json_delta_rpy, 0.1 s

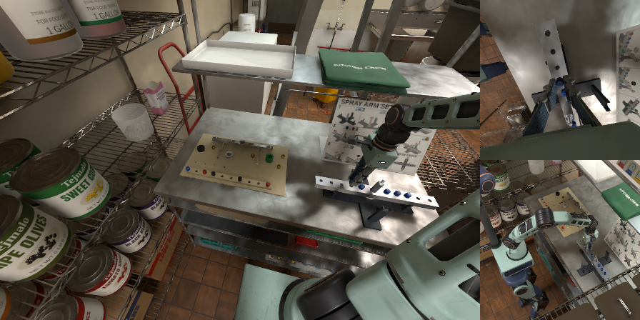R 488 -180 120, 0 0 -100, 100 1 0, 18. Base. Camera -4 154 678, 65 16 -75, 24 -97 0

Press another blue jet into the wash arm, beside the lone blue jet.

{"arm": {"position": {"x": 0.0, "y": -4.0, "z": -4.0}, "grip": 0.00}}
